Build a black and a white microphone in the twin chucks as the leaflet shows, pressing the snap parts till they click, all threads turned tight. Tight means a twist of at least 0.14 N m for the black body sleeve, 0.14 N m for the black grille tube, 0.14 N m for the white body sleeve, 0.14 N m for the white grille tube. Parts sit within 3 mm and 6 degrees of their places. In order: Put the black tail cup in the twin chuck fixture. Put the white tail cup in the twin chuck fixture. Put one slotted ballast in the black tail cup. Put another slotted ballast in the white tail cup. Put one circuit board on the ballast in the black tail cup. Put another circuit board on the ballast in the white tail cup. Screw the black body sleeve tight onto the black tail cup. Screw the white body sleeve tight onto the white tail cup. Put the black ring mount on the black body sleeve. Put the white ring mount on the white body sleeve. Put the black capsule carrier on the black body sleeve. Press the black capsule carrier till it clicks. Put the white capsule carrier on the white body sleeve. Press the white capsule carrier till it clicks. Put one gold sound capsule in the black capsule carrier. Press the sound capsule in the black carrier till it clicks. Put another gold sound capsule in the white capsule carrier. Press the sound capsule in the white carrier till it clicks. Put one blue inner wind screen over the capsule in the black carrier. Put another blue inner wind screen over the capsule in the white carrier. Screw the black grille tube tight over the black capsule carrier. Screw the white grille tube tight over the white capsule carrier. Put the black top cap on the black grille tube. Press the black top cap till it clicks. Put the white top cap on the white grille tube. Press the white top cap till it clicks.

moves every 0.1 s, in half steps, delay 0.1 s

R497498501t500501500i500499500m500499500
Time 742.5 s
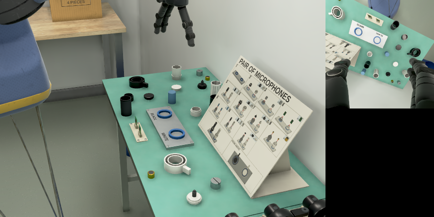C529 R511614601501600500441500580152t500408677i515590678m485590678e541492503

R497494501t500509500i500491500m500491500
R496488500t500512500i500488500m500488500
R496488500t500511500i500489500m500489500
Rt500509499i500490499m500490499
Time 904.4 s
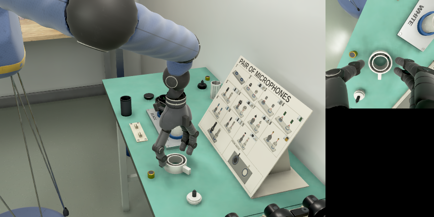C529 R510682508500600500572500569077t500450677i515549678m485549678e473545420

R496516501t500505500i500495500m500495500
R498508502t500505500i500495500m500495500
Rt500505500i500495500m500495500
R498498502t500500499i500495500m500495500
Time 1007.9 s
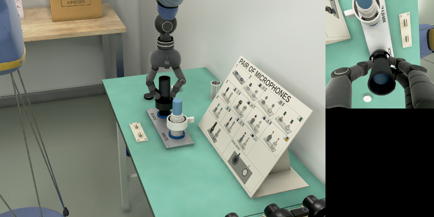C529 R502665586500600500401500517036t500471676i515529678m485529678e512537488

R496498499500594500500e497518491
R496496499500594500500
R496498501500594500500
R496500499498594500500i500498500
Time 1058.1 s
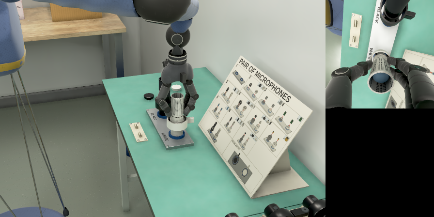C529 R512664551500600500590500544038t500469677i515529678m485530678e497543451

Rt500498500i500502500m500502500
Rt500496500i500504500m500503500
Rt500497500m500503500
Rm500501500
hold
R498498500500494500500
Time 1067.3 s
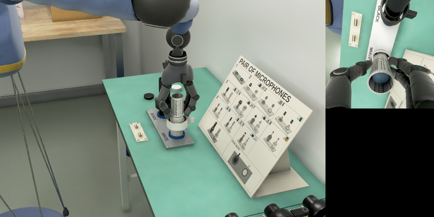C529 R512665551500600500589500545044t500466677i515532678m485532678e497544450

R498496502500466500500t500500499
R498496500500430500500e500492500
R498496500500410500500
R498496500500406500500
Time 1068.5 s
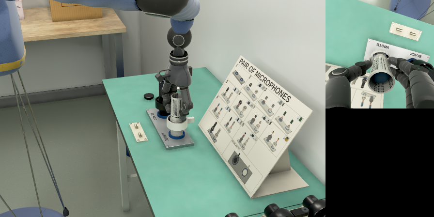C529 R512665550500600500437500577044t500466676i515532678m485532678e498538451

R500496502500404500500
R500498502500404500500e502492502
R497498504500404498500
R497496504500402498500e502484502
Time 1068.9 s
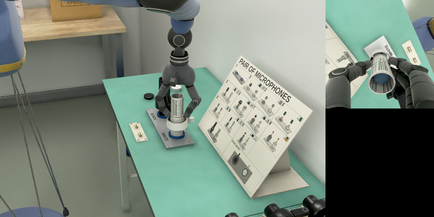C529 R513665551500600500401500515044t500466676i515532678m485532678e498536453

R496496501500404500500
R497496504500404500500
R497498504500404500500e502488502
R498496502502404500500
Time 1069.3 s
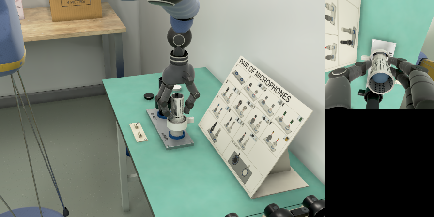C529 R513665551500600500416500445044t500466676i515532678m485532678e499533455

R496496501502404500500
R494498501500404498500e500490500
R496498501500404498500
R497496504500404500500e501486504
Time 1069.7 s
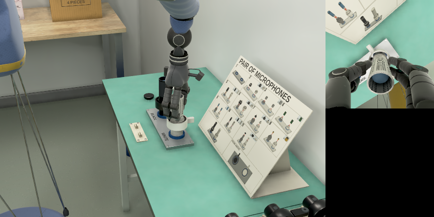C529 R512665551500600500475500403044t500466676i515532678m485532678e499530455

R496498501500402500500
R496496501500402500500
R496496501502404500500e500486502
R496498499502404500500
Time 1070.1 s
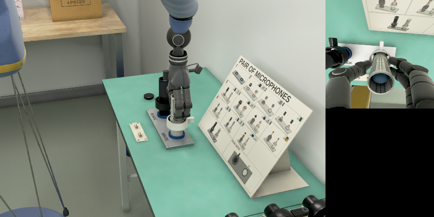C529 R512665551500600500546500411044t500466676i515532678m485532678e500527457

R496496499500410498500
R496496501500444498500
R498496502
R498498502500498500500
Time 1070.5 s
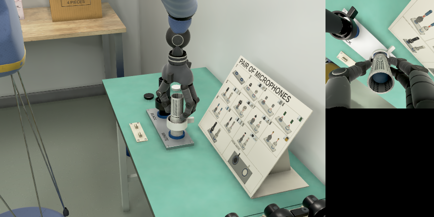C529 R512665551500600500585500447044t500466676i515532678m485532678e500526457

hold
R498496502t500504500i500496500m500495500
Ri500495500
Rt500504500i500495500m500495500e497514491
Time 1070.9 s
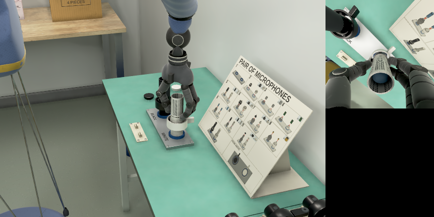C529 R512665551500600500585500447038t500469676i515529678m485529678e500526457

Rt500504500i500495500m500495500
Rt500501500i500499500m500498500
hold
R496498501m500499499
hold
R496498501500504500500
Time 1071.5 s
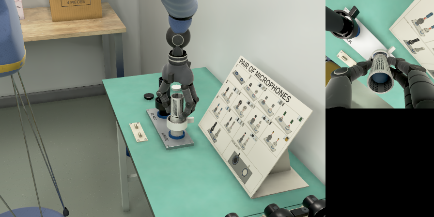C529 R512665551500600500584500446036t500469677i515528678m485528678e499527457

R498498502500530500500e497526491
R498498502500560500500
R498498502500580500500
R500498502498590500500
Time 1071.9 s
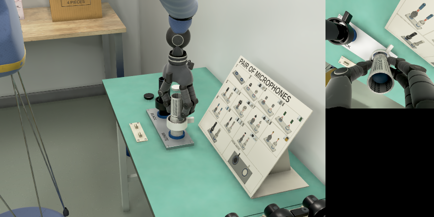C529 R512665551500600500564500423036t500469677i515528678m485529678e499532455

R500498502498594502500e500512498
R500498502500594500500
R500498502500594500500
R498498502500594500500e497516493
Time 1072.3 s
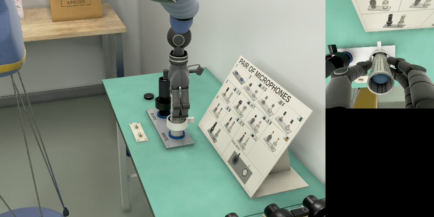C529 R512665551500600500499500400037t500469677i515528678m485529678e499535454

R498496500498594500500
R500496500498592500500
R500498500500590500500e497508495
R498498500500590500500e498494498
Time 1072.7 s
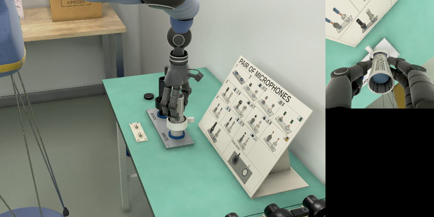C529 R513665551500600500434500425036t500469677i515528678m485529678e498536453

R498496500500590500500
R498498502498594500500e499510496
R498498500498594500500
R498496500500594500500e496510491
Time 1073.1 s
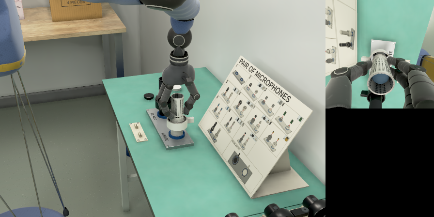C529 R513666551500600500401500485036t500469677i515528678m485528678e498537453

R498496500500594500500
R498498500498594500500
R496500499498594500500
R498496500500594500500
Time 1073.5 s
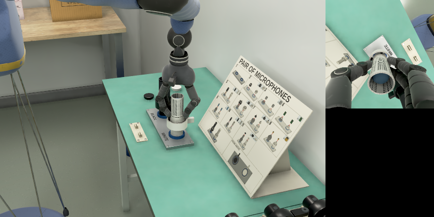C529 R513665550500600500416500554037t500470677i515528678m485529678e498540451

R496498499500594500500
R496498499500594500500
R496496501498596500500e500500498
R496498501498596500500
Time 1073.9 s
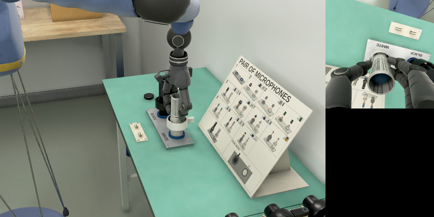C529 R512665550500600500472500596037t500470677i515528678m485529678e497543450

R496498501500594500500e499506496
R496498499500594500500
R494496501500594500500
R496498501500594500500
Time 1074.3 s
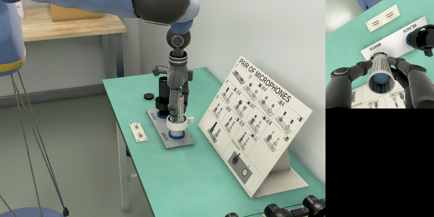C529 R512666550500600500542500591036t500470677i515529678m485529678e497544450

R498496502500582500500e498506498
R496498501500566500500
R495498503500548500500
R496498501500530500500
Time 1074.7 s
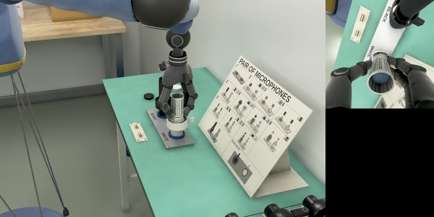C529 R512666551500600500585500553036t500470677i515529678m485528678e497546449

R498496502500516500500
hold
hold
hold
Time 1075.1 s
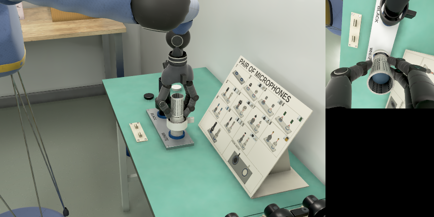C529 R512665551500600500590500544038t500469677i515529679m485529678e496546449

Rm500499500
Rt500499500i500501500m500501500
Rt500498500i500502500m500502500
Rt500497500i500503500m500503500
hold
Ri500503500m500502500
Ri500501500
R498498502500498500500
R498498500500468500500
R498498500500432500500e500492500
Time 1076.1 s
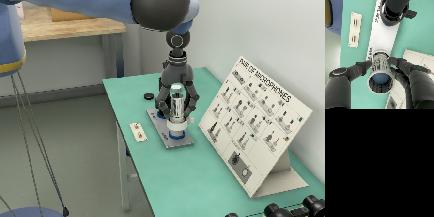C529 R512666551500600500588500547043t500466677i515532679m485532678e496546449

R498496500500412500500
R498496502500408500500
R498496500500408500500e498490500
R500496500500408498500
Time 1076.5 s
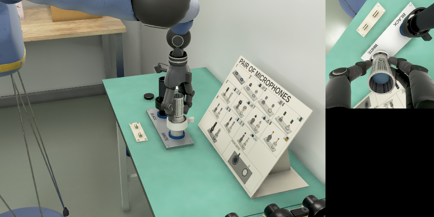C529 R512666550500600500541500591043t500466677i515532679m485532678e497544450

R500496502500408498500
R498498500500408500500e500492500
R498498500500408500500
R500496502500408500500e502488502
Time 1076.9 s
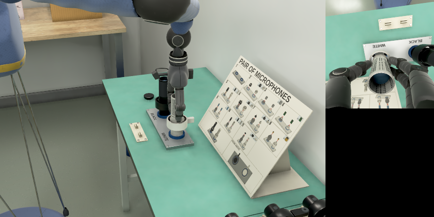C529 R512666550500600500472500596043t500466677i515532679m485532678e497542451

R499496504500408500500
R499496504500408500500
R498498502500406500500e500494498
R498496502502404498500
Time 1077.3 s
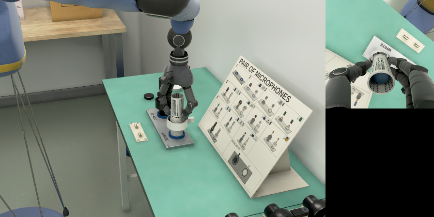C529 R513665551500600500416500555043t500466677i515532679m485532678e498539452

R498496502502404498500e500486502
R498498502500404498500
R499498504500404500500
R497498504500404500500
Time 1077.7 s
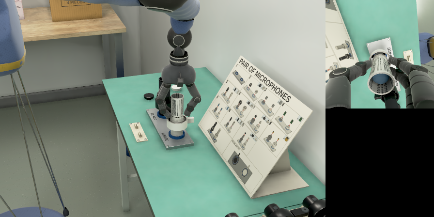C529 R513666551500600500401500484043t500466677i515532679m485532678e498537453

R497496504500404498500e501488504
R496496501500404498500
R496496501500404500500
R496496501500404500500e501488504
